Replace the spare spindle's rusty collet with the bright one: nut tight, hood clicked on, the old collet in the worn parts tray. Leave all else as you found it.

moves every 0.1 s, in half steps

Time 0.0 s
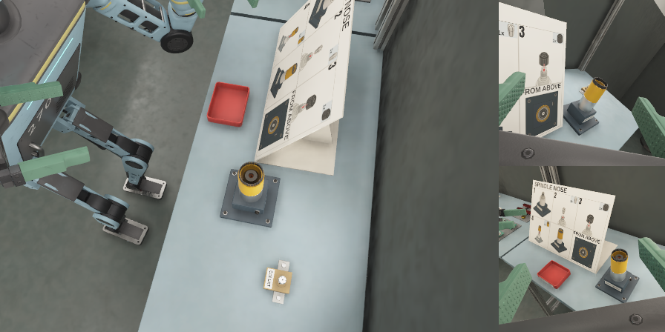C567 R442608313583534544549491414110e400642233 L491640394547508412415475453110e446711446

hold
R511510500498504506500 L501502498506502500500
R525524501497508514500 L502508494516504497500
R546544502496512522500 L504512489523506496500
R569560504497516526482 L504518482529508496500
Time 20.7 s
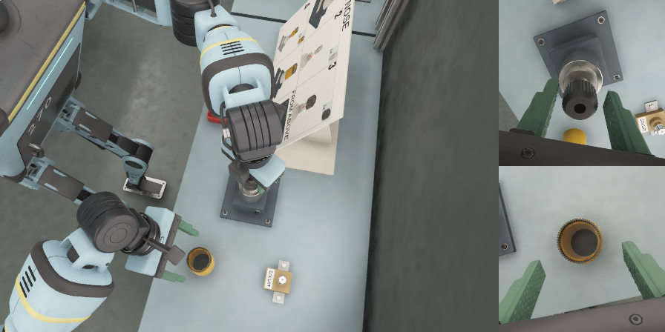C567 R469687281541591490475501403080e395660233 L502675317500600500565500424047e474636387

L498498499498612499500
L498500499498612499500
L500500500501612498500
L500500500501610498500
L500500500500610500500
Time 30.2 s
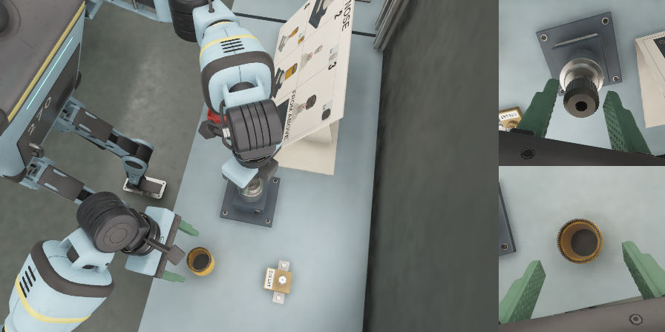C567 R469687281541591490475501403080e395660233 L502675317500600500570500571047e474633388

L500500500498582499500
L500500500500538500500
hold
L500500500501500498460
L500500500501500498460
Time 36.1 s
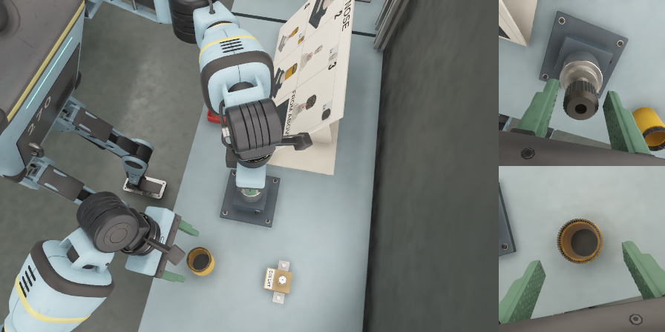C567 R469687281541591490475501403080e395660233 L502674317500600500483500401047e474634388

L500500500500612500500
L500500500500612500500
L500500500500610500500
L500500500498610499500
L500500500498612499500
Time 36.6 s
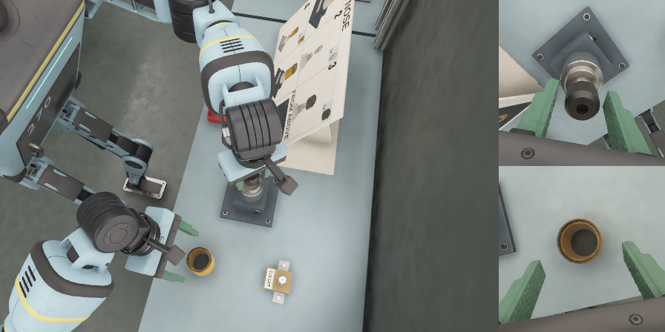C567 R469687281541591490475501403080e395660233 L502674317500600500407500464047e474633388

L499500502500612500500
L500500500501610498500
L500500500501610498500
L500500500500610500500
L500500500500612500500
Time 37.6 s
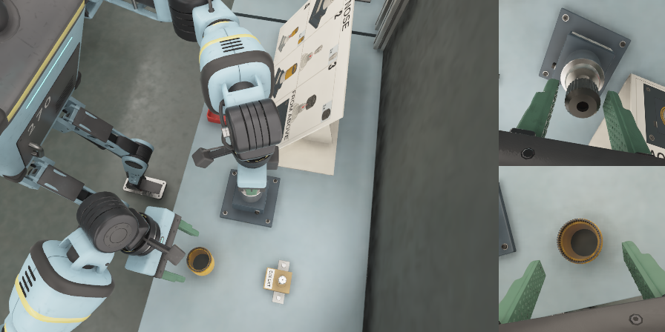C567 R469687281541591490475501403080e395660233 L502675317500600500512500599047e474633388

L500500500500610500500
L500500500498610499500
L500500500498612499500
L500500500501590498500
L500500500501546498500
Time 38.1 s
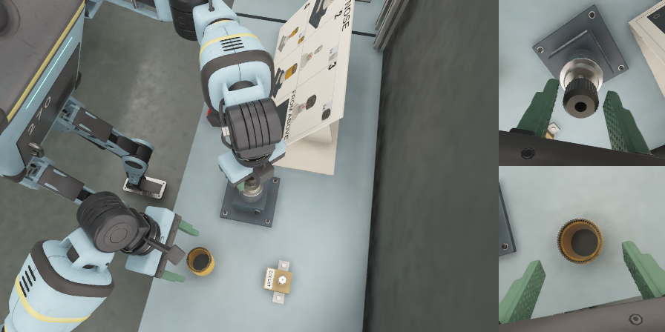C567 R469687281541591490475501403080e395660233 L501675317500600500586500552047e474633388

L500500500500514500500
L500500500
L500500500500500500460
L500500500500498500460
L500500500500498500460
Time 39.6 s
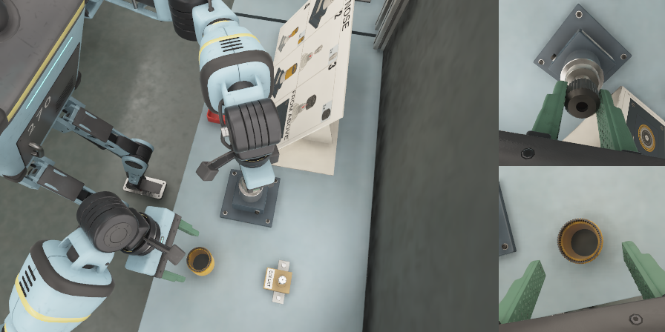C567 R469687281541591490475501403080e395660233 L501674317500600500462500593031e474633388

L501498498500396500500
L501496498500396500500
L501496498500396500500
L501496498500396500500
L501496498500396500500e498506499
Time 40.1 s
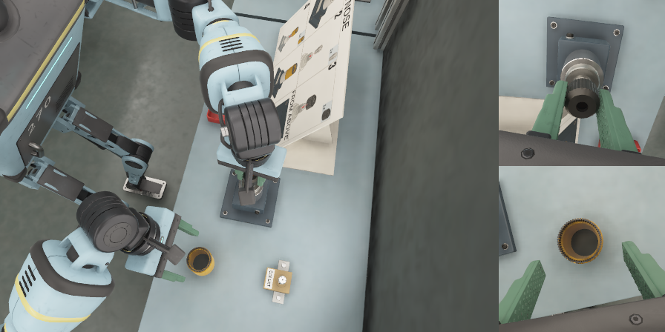C567 R469687281541591490475501403080e395660233 L501674317500600501402500522031e474633388

L503496497500398500500
L503496497500398500500
L503496497498396499500
L503496497498396499500
L503494497498396499500
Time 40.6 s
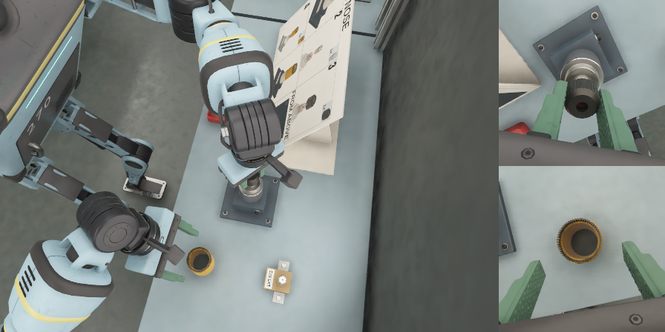C567 R469687281541591490475501403080e395660233 L501674317500600501426500433030e474634388

L503494497498396499500
L503496499500396500500
L503500499500396500500
L503500499500396500500
L503500499500396500500
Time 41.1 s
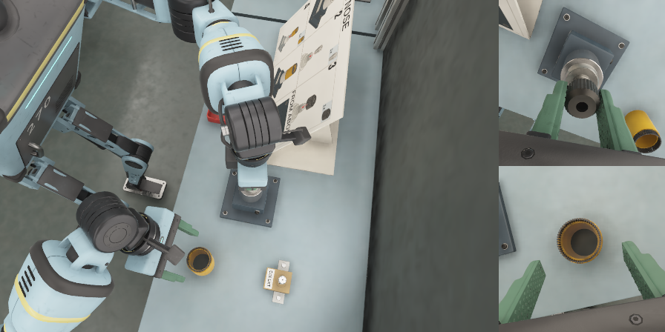C567 R469687281541591490475501403080e395660233 L501673317500600500513500401030e474633387

L503500499500416500500
L503500499500456500500
hold
hold
L500476500
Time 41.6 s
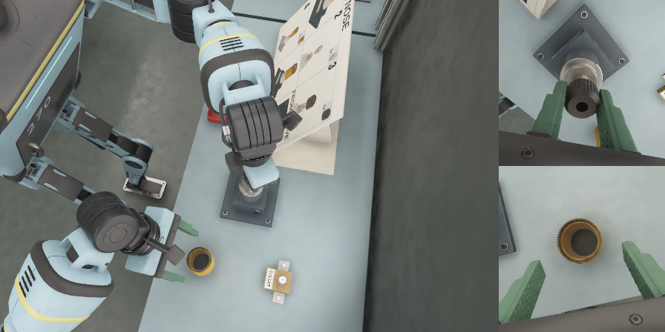C567 R469687281541591490475501403080e395660233 L501673317499600500541500409030e474633387

L500452500
L499454504500512500500
L495472509500522500500
L488486526501532498500
L482496544500536500500e529496560
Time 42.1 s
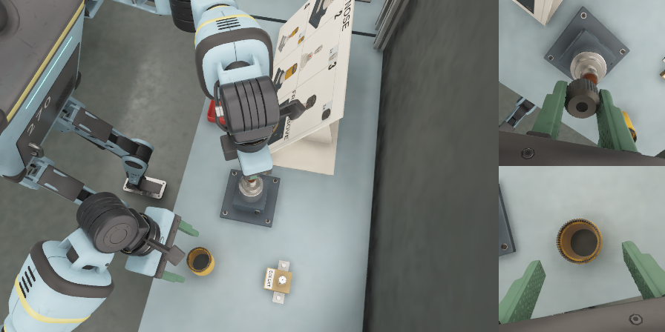C567 R469687281541591490475501403080e395660233 L500664321501600500524500403031e475629390

L473514561500538500500e534488587
L469528572500540500500e534498593
L467544571499540502500
L470558566501538503500
L475566557501538503500
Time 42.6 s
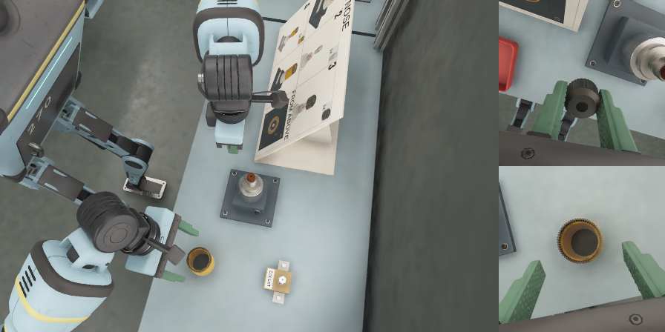C567 R469687281541591490476501403080e395660233 L492675338500600500488500401031e483632412

L478574547502538501500
L484582537500540500500
L488584527500540500500
L491582518500538500500
L494574511500536500500
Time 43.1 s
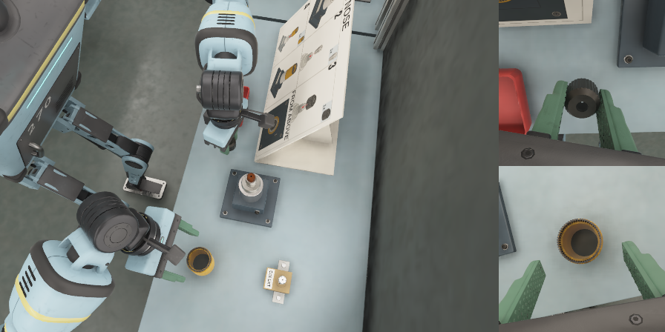C567 R469687281541591490475501403080e395660233 L488697346500600500453500411031e485644423

L498556506500532500500
L499536502500526500500
L500528500500516500500
L500528500
L500518500
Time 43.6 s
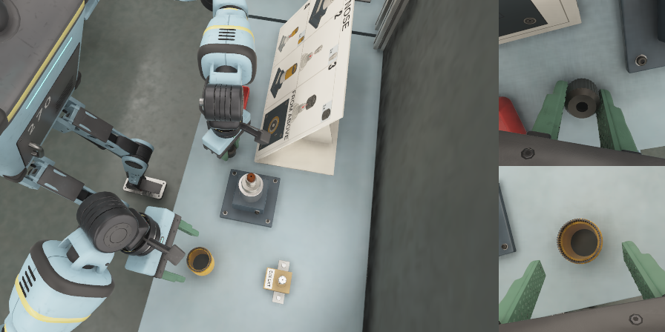C567 R469687281541591490475501403080e395660233 L488706347500600500440500420031e484650423

hold
hold
L500500500
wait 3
L500500500500500500520
hold
hold
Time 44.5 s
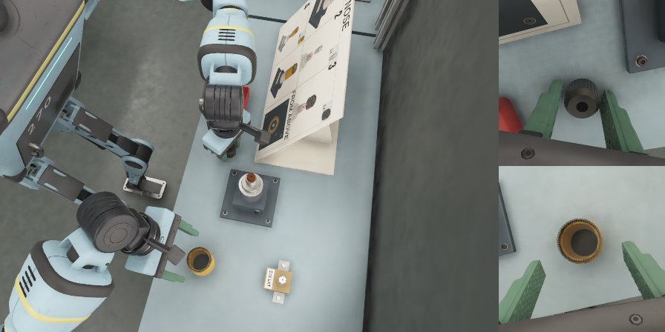C567 R469687281541591490475501403080e395660233 L488706347500600500440500420046e484650423

hold
R504498500 L500490500
R514490497 L500464500
R533486491498498499460 L501438496497502497490
R561486486 L507418488489506490500
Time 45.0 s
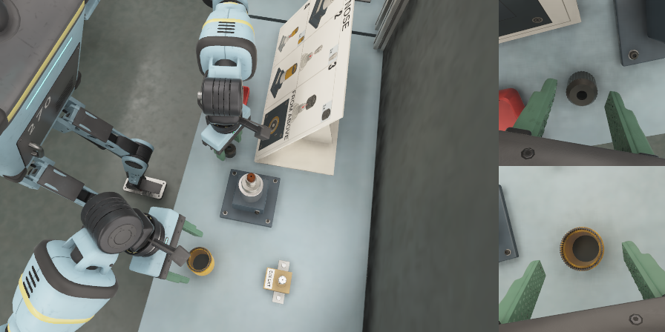C567 R472686280541591490476500403074e397660234 L488699346501600499439500420050e485646424

R581492483 L513408475485510484500
R592500481 L520406458483512481500
R596506478499500497500 L523410442485510484500
R596510476 L528418429485510484500
R596512478 L533428423485510484500
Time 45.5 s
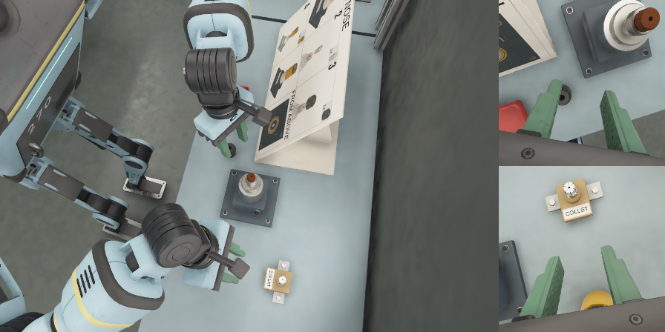C567 R496686275541591490476500403040e411659242 L494675334515598484432499427040e484635418

R593516479 L534442419485510484500
R582520481499500497500 L532458424485510484500
R558522487 L521482448485510484500
R532520493 L512500474488508487500
R514512497 L505506491
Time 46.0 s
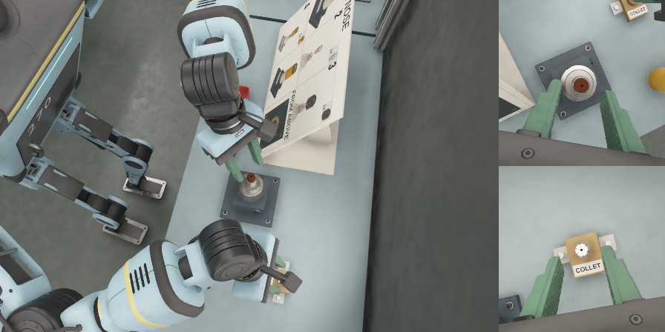C567 R514691271542590490476500403040e421659250 L500666318526592471426500433040e482632410

hold
R500500500
hold
R502504501501500498490 L502504501500500500489
R506518500 L503514497
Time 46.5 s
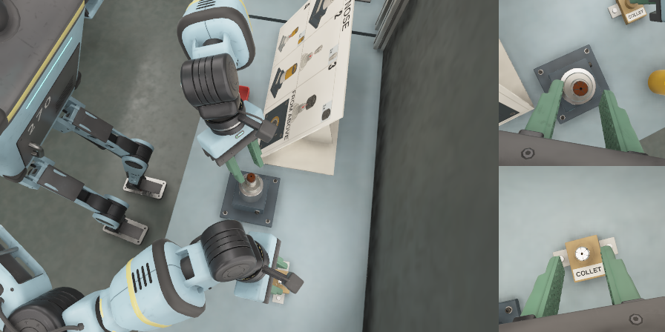C567 R515692271543590489476500403031e420660250 L501667318527591470425500433031e482632410

R511528498 L507524492
R513532499 L508526490
R511526498 L507520494499500497500
L503512497
L500504500500500500500
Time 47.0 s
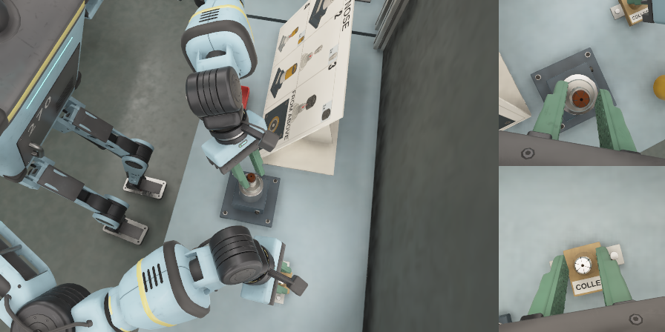C567 R517698270543590490477500403030e421662252 L502672316528591469425500433029e482635409

hold
hold
R500500500500500500470 L500500500500500500470
hold
hold
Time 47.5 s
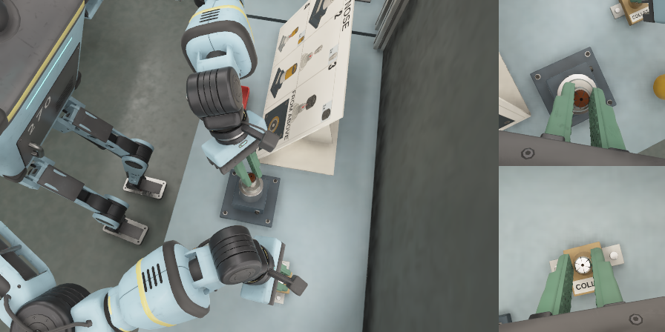C567 R517698270543590490477500403016e421662252 L502672316527591470425500433015e482635409

hold
L500498500
L500482500
L500460500
L498458506500498500500
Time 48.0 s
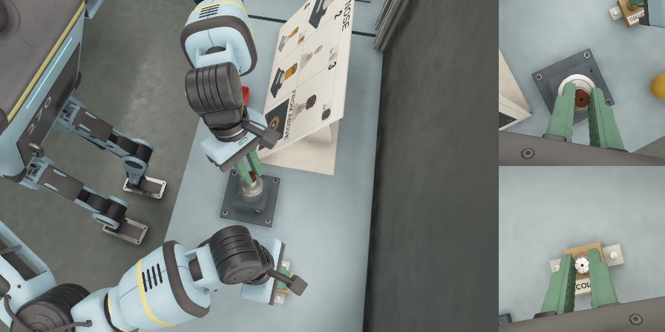C567 R517698270543590490477500403014e421662252 L502668316527591470425500433015e482633408

L497470514502494501500
R500480500 L493486536502490501500
R500456500 L487500559501488503500
R497434514500494500500 L483512581501488503500e511502574
R491428531500488500500 L479524592503490503500e509504586
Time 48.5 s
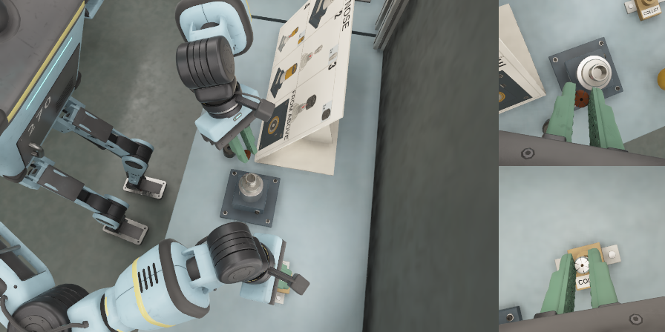C567 R517690271543590490478500402014e422658251 L499665328529592473431500427015e484631418

R483426551500486500500 L477530596503490503500e506514589
R476430570500486500500 L477534596503488503500e501522584
R471436585500486500500 L478536594501488503500e496524586
R468444593500486500500 L478540594501490503500e490518586
R469452595500488500500 L479544592503490503500e486520584
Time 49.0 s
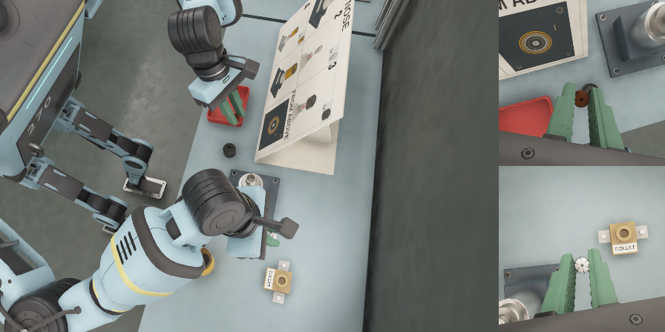C567 R511672290545589496491500400014e425652254 L494674354530593477439500421015e483636442

R466458598501488503500 L480546590503488503500
R466468598501486503500 L480548589503488503500
R469476595500486500500 L482550585502490501500
R475492574500486500500 L485548565502490501500
R485504546500488500500 L489540541501490503500
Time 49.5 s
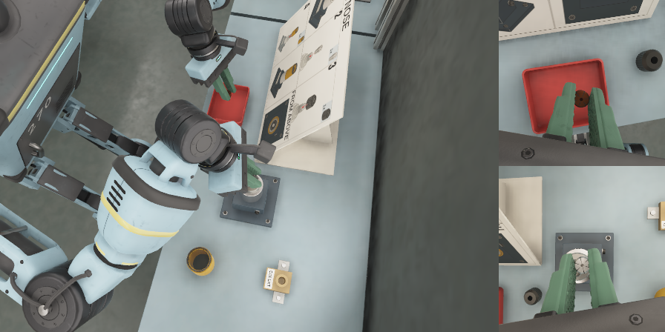C567 R502664315544590501503500400014e432649261 L488687376531593481447500415015e477643462

R493510519502492501500 L495526519501492503500
R498506506
R500500500500498500500
hold
hold
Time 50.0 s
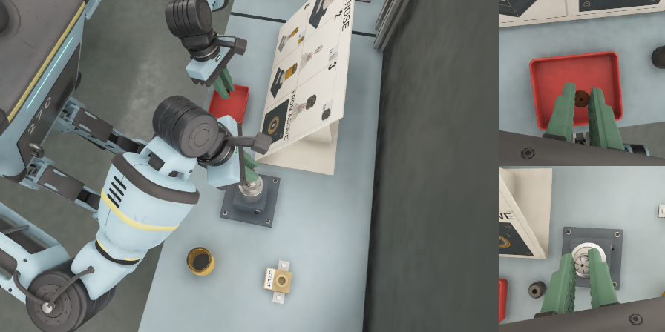C567 R501666317544590503507500400014e432649262 L488691378530594483450500413015e476644465

R501518498 L500516500
R501536498 L500532500
R501540498 L500538500
R500528500 L500536500e498512499
L500528500
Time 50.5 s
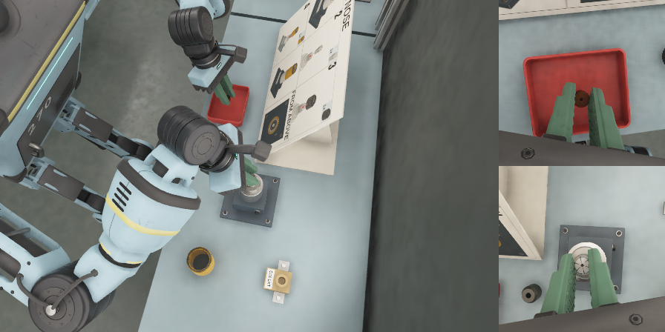C567 R502672317544590503507500400015e431653261 L488698378530594483450500413015e476648465

L500520500
L500512500
hold
hold
R500500500500500500500 L500500500
hold
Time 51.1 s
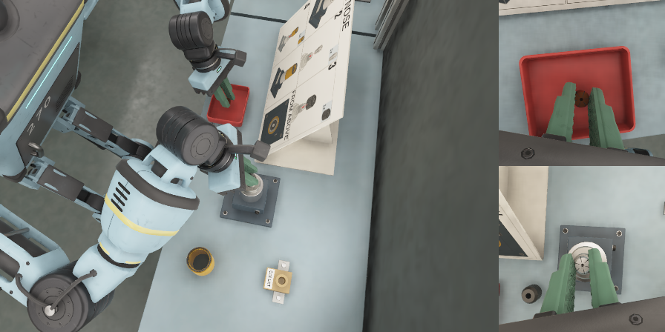C567 R501672317545589503507500400015e431653261 L488700379531594483450500413015e476649465

hold
hold
R502500501500500500521 L500500500500500500521
hold
hold
R501500498
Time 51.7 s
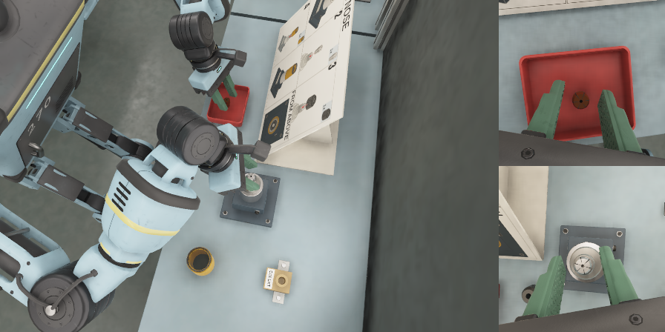C567 R502672317545589503507500400036e431653261 L488700379530594483450500413036e476649465

R499496497 L500496500
R497484497499502502500 L501484498502502501500
R492474493499506502500 L501474492505504504522
R480478480499510502500 L500474477507508511500
R464490459499512502540 L500478453510512514500
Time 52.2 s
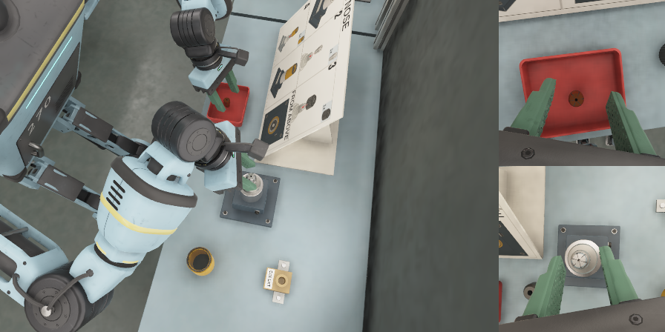C567 R500668315544590501503500400036e430651260 L488696376526595484448501415058e478646462

R448502438502514501540 L501482428513512516500
R435512427502514501540e440500431 L500488413513512516500
R430520423499514502531e431494428 L502494407512512515500
R431526426499514502500e425502432 L503504411512512515500
R434536429501512503500 L502516426511512517500
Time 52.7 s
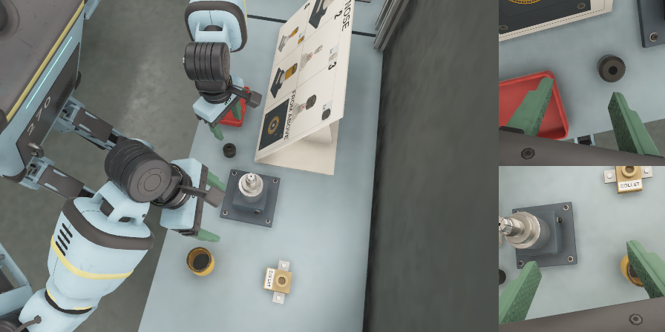C567 R483672297543590496490500400088e414652243 L488693354511599494438502422058e485644435

R438542430499512502500 L500524447510512514500
R442550436499514502500 L500526472509512512500
R453554449499514502500 L498520489507508509500
R471552468499512502500 L499510497502504505500
R487542484499510502500
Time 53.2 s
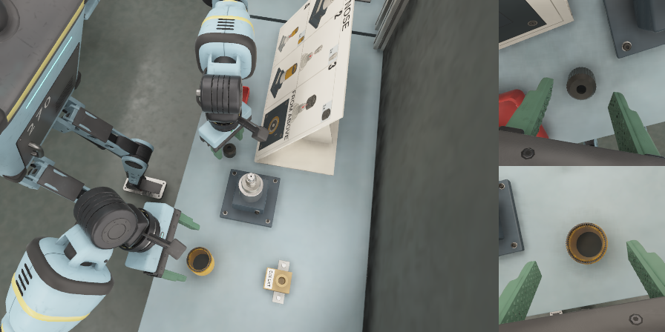C567 R470685282542590491479500402088e396657233 L488699347500600500432500427058e485647423

R495522496
R498506499
hold
hold
L503516499500500500488
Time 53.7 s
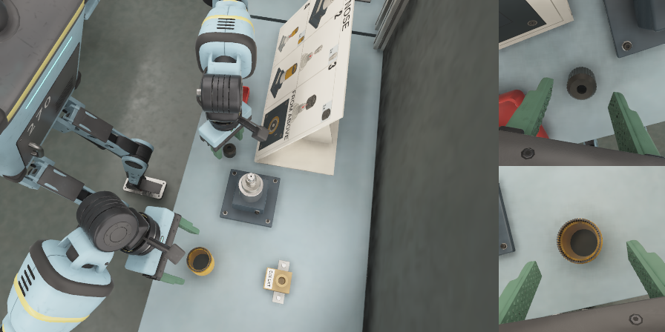C567 R469687281541591490476500403088e395659233 L488699347500600500431500427057e485647424

L503530499
L503536499
L503532499
L500518500
L498506499
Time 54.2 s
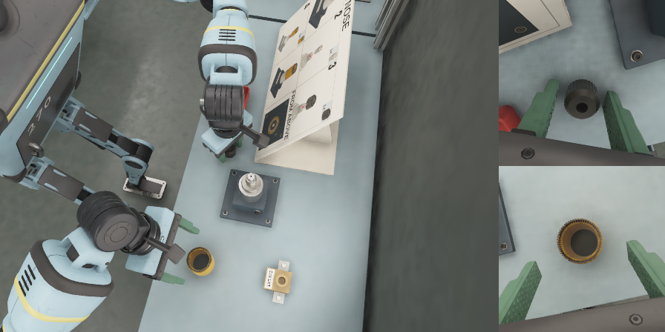C567 R469687281541591490476500403088e395659233 L488706347500600500431500427046e484651423

L500500500
hold
L500500500500500500460
L500500500500500500460
L500500500500500500460
L500500500500500500469
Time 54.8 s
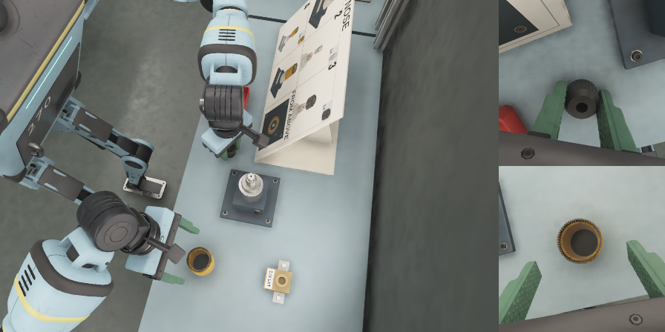C567 R469687281541591490476500403088e395659233 L488706347500600500431500427030e484651423

hold
hold
L500480500500494500500
L501458498500486500500
L502432494500476500500e503458492
L504414489502470501500
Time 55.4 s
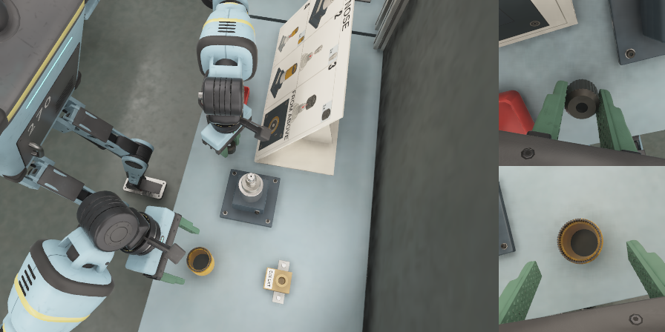C567 R469687281541591490476500403088e395659233 L489698346500600500439500421030e485646423

L511402476500468500500
L515404465500468500500
L520412452500466500500
L526422441502466501500
L531436428500468500500
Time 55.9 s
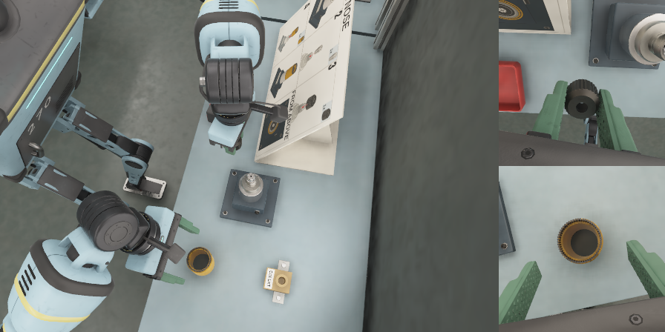C567 R469687281541591490476500403088e395659233 L493674336499600500466500406030e483633410

L533450421501468498500
L535472423501468498500
L531492433499468497500
L520506458499472497500
L509510482499480497500
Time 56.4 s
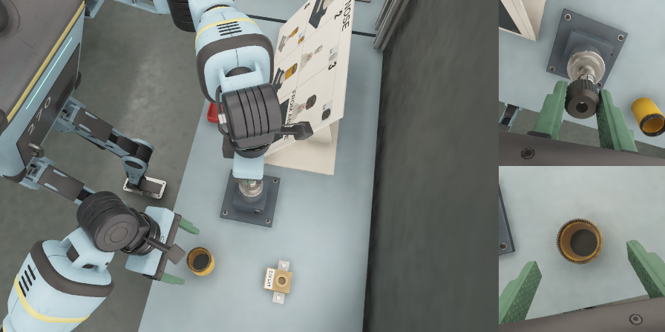C567 R469687281541591490476500403088e395659233 L501667318500600501494501400030e473627388

L504510495498488499500
L503504499500496500500
hold
hold
L500516500
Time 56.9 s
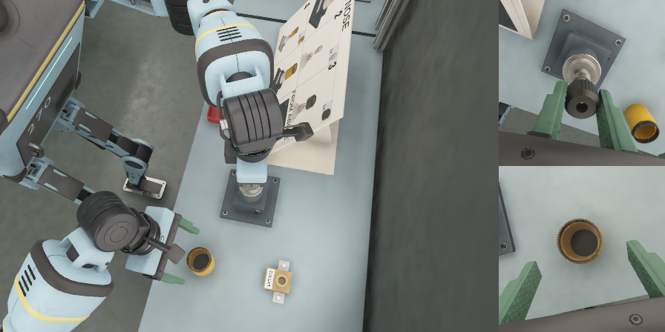C567 R469687281541591490476500403088e395659233 L501668317500600501499501400030e473628387

L500532500
L500534500
L500524500
L500514500
L500506500
